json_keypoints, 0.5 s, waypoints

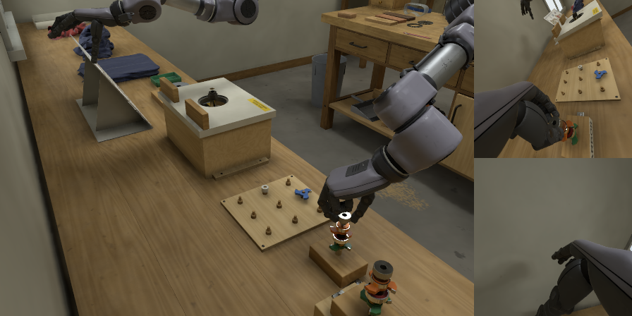R 679 -174 1189, 58 -12 -80, 66 -50 56, 96, tips 15 -12 123, 26 105 124, 5 106 125, -16 106 122, -40 102 103. L 351 526 979, 0 1 -100, -61 79 0, 18, tips 16 -29 124, 22 -62 126, 5 -61 125, -12 -42 56, -28 -40 51. Base. Camera 795 921 1463, -40 -75 -53, -87 49 -3
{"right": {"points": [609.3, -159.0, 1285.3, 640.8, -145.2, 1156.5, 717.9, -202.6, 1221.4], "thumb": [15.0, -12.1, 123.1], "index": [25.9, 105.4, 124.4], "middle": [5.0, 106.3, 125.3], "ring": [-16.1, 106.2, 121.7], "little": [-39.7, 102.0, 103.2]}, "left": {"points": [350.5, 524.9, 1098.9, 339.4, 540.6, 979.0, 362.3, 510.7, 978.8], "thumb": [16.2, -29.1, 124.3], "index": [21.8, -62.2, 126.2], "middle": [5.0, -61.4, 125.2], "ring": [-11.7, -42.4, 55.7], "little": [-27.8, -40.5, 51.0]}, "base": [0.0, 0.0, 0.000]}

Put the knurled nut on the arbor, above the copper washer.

{"right": {"points": [609.9, -158.9, 1285.7, 641.4, -144.9, 1156.9, 718.5, -202.3, 1221.8]}, "left": {"points": [351.5, 526.5, 1099.5, 352.6, 538.6, 979.6, 349.4, 515.6, 979.5], "thumb": [14.9, -42.6, 121.0], "index": [20.6, -50.7, 122.8], "middle": [5.0, -55.3, 122.9], "ring": [-11.6, -42.0, 55.8], "little": [-27.6, -40.6, 51.0]}}
